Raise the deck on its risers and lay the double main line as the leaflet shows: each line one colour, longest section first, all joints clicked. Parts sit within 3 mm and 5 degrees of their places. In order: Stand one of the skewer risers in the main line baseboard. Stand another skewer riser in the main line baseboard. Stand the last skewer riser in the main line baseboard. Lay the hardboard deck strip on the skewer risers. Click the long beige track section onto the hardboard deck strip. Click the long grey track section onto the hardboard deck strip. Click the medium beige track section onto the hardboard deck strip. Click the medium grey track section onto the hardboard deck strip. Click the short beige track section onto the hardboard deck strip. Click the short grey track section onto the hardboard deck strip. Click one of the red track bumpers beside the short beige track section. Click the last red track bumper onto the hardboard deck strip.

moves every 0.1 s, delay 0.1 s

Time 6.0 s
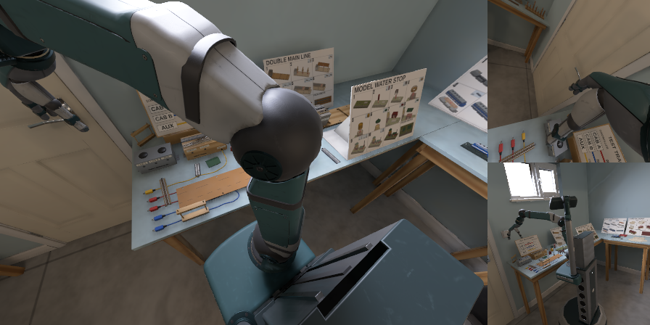C551 R401555325500600499408500540096t515488623i521606624m504606625e507531284

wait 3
Re501496500
hold
Re503492499
R500501500e503490499
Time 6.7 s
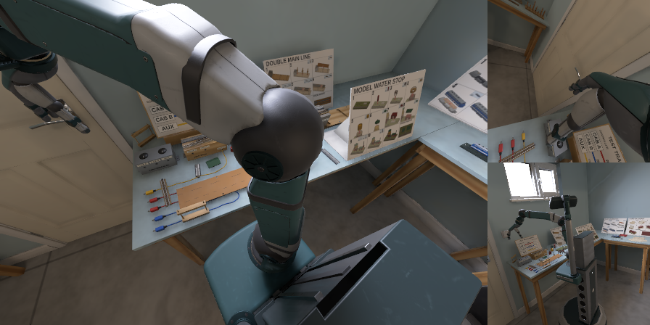C551 R401556325500600499408500540096t515488623i521606624m504606625e507531284

Re503488499
Re503489499
Re504487499
Re504485499
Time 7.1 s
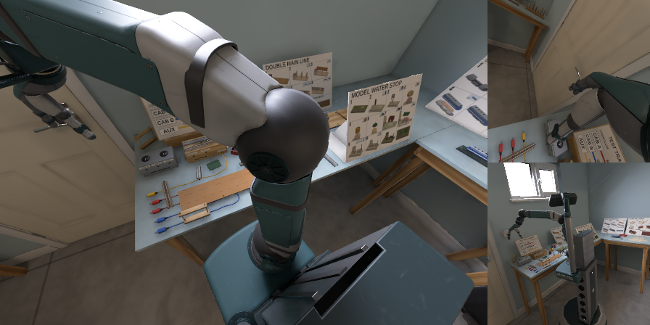C551 R401562325500600499408500540096t515488623i521606624m504606625e509531283

Re504484499
Re503483499
Re503482499
Re503481499
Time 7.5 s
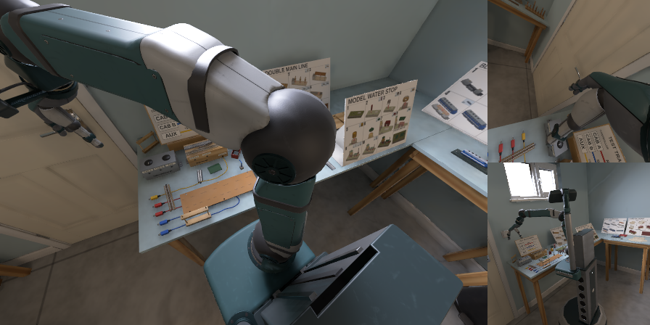C551 R401568325500600499408500540096t515488623i521606624m504606625e510532283

Re503480499
Re502479499
Re502479499
Re501479499
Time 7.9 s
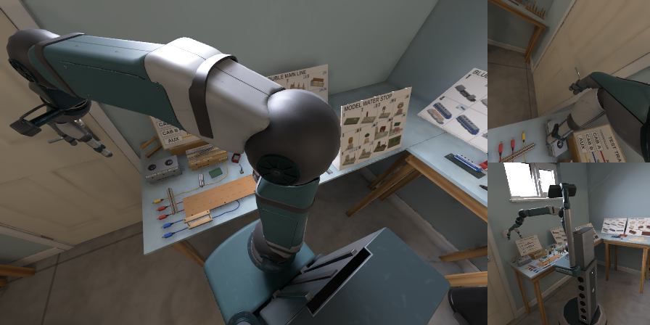C551 R401578325500600499408500540096t515488623i521606624m504606625e511531282

Re501479500
Re500479500
Re500479500
Re499479500
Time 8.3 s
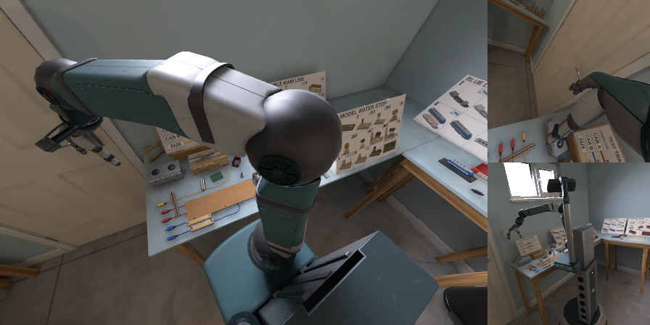C551 R401587325500600499408500540096t515488623i521606624m504606625e511531282

Re499479501
Re498479501
Re498479501
Re497479501
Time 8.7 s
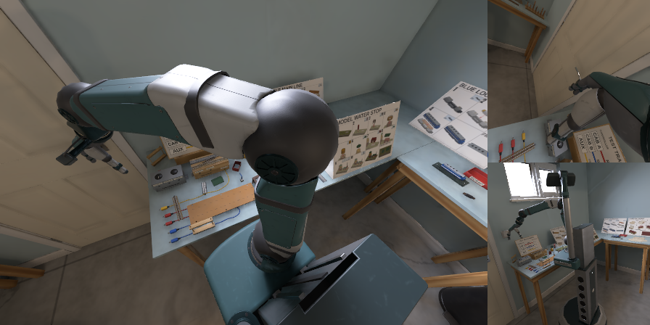C551 R401595325500600499408500540096t515488623i521606624m504606625e510532283

Re497479501
Re496479502
Re496479502
Re495479502
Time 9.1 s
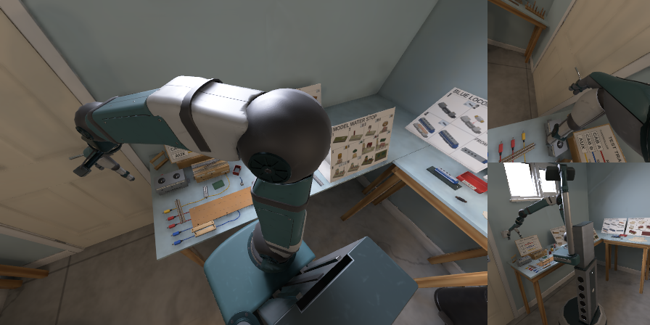C551 R401604325500600499408500540096t515488623i521606624m504606625e509532283

Re495479502
Re494480502
Re494480503
Re493480503
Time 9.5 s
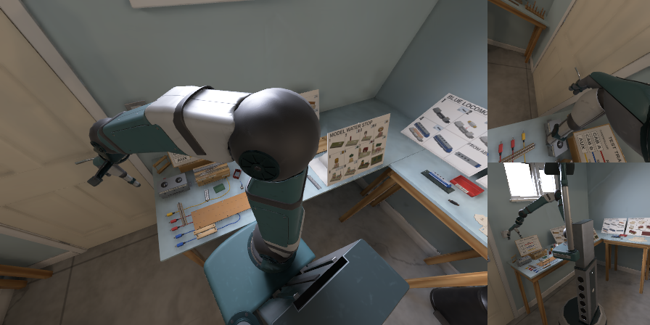C551 R401613325500600499408500540096t515488623i521606624m504606625e507532284

Re493480503
Re494483503
Re495486502
Re496489502
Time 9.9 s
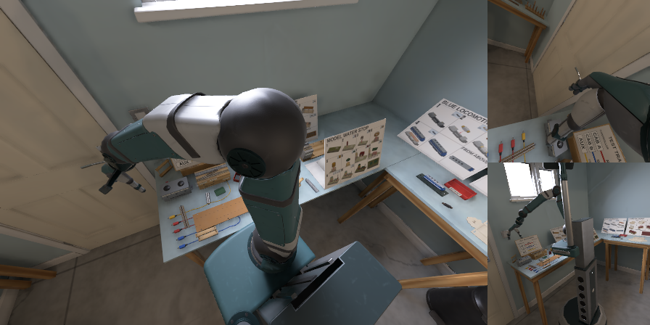C551 R401622325500600499408500540096t515488623i521606624m504606625e503532286

Re496490502
Re496491501
R501499500e497492501
Re498494501
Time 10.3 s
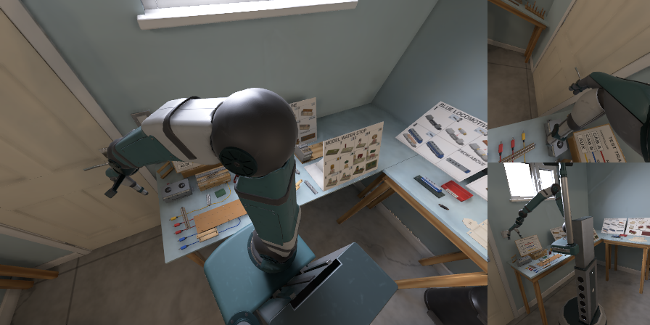C551 R401626325500600499408500540096t515488623i521606624m504606625e502533286

R500499500
hold
hold
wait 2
Ri499500500m500490500
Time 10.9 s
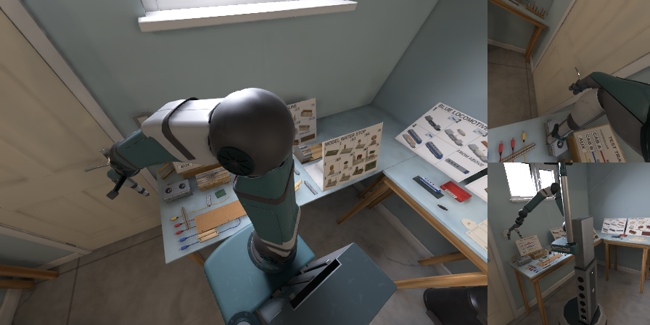C551 R401627324500600499408500540096t515488623i521606624m504606625e501532287

Ri497500500m500466493
Ri495500500m501445471
Ri495500500m502451457
Rm502473461
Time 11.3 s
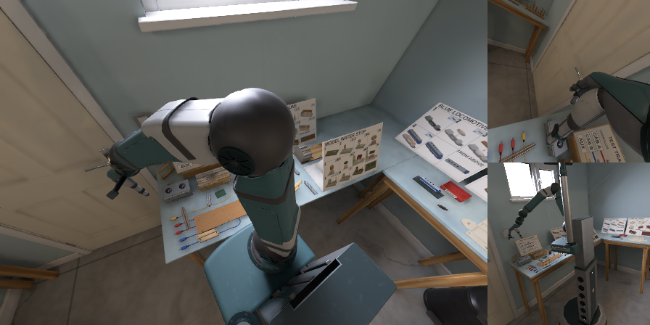C551 R401627324500600499408500540079t515488623i517605624m505560608e501532287

hold
Rm500498492
Rm500499495
hold
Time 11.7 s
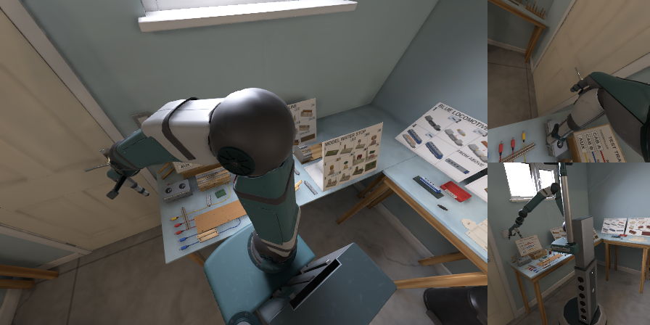C551 R401627324500600499408500540071t515488623i515605624m506544578e501532287

hold
hold
hold
R503492504501501502500
R506485508502502505500
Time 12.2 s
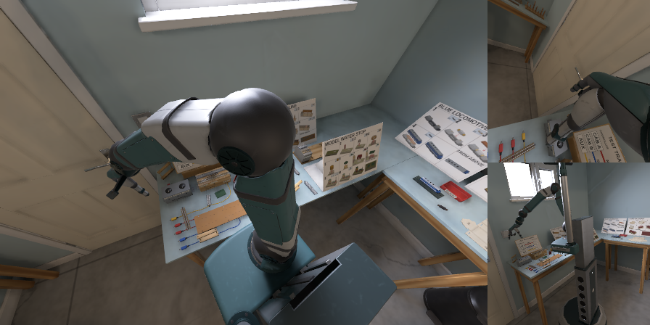C551 R401627325500600499408500540071t515488623i515605624m506543575e501532287

R511483513503504508500
R515486518505506511500
R519489524506507513500
R523491528507508513500
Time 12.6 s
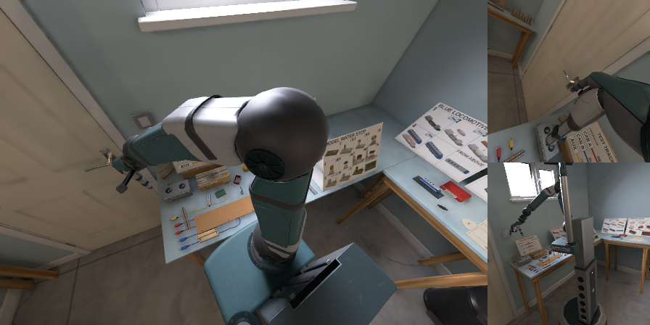C551 R407620332484598507413482546071t515488623i515605624m506543575e511531283

R527492531507509513500
R529494533507511513500
R533496534507512512500
R537497536507512510500
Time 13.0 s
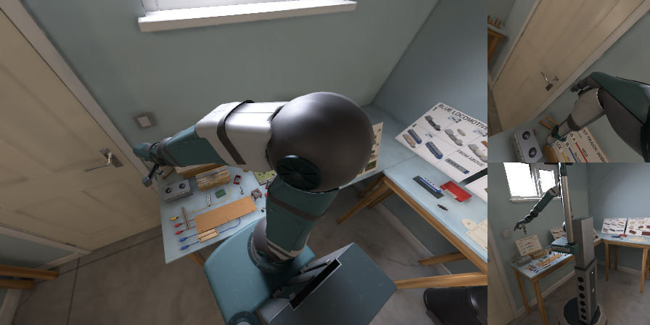C551 R416617344469593519424464555071t515488623i515605624m506543575e517530280

R540498536507513508500
R541499535505513507500
R542500533504513504500
R544501531502513502500e503497495
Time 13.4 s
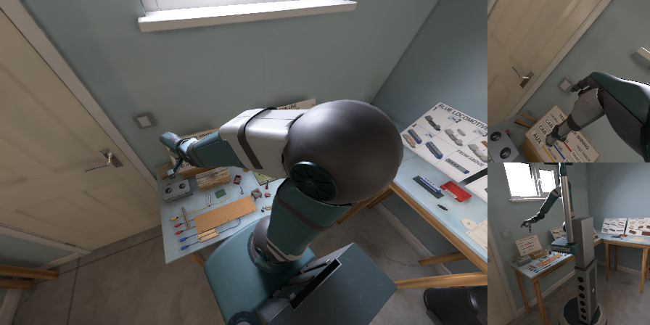C551 R432616358463587532441451564071t515488623i515605624m506543575e521530277

R546503530500514500500
R547504528498514499500
R546506525495513497500
R543507522493513496500
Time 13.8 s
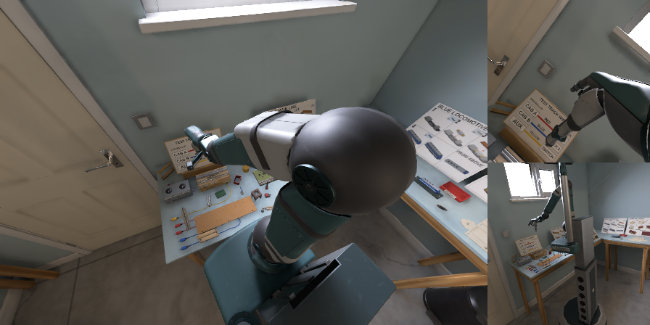C551 R451618370469587538454451574071t515488623i515605624m506543575e522530274

R538508518492511495500
R531510514492509495500
R522513510493506496500
R515514506495504497500
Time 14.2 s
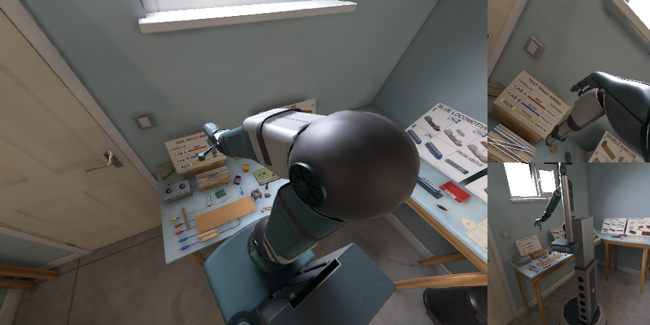C551 R466623376480593531464464586071t515488623i515605624m506543575e521530274

R508509504
R504503502
hold
R501500500
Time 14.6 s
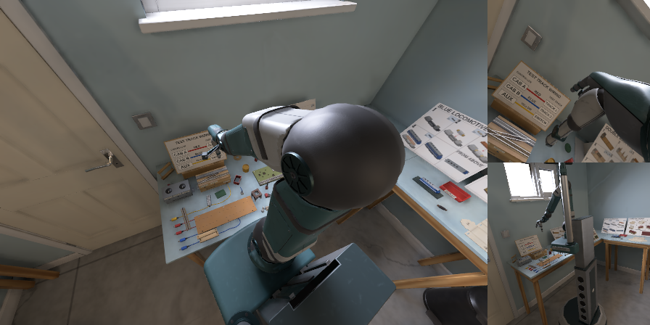C551 R468625377482594529465466587071t515488623i515605624m506543575e521530276

hold
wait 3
B501500505
B504500517
B508500534
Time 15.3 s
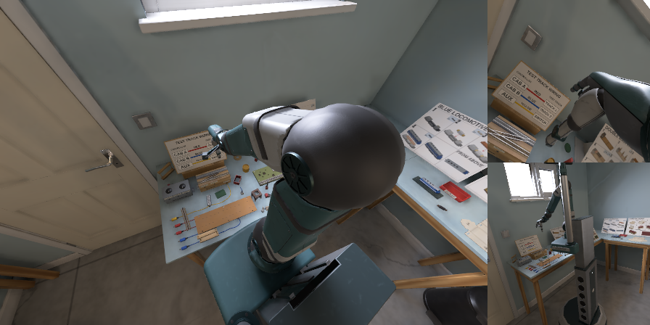C551 R468625377482594529465466587071t515488623i515605624m506543575e520530276

R499500500 B511500549
R498500500 B514501561
B516501568
B517501571
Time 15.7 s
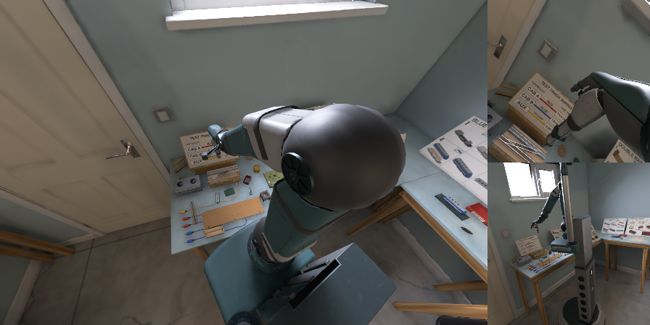C551 R468625376482594529465466587071t515488623i515605624m506543575e520530276

B516501570
B515501567
B513501559
B511501547
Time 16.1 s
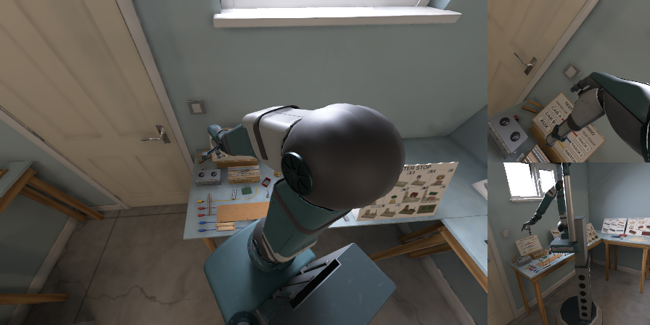C551 R468625376482594529465466587071t515488623i515605624m506543575e521530276

B508500533
R501500500 B504500517
hold
hold
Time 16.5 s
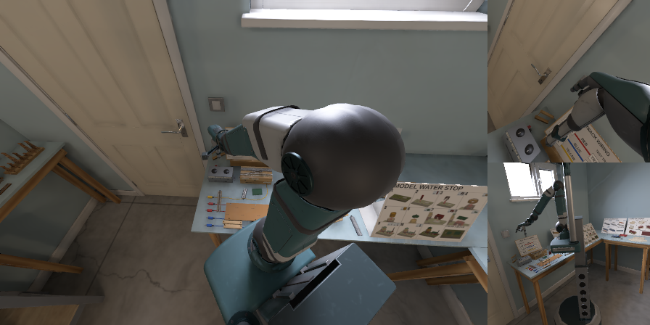C551 R468625377482594529465466587071t515488623i515605624m506543575e521530275

hold
hold
hold
hold
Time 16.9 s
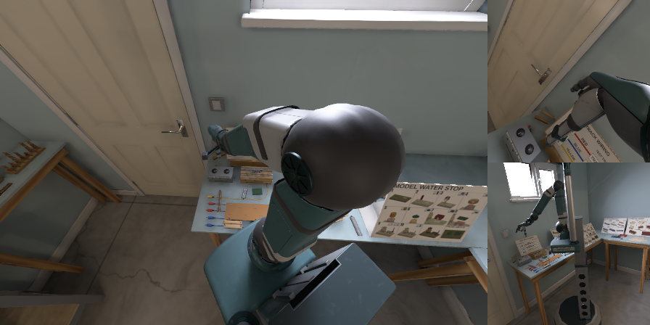C551 R468625377482594529465466587071t515488623i515605624m506543575e521530276

hold
hold
R509500504499503500500
R519500509499506500500
R529500513499509500500
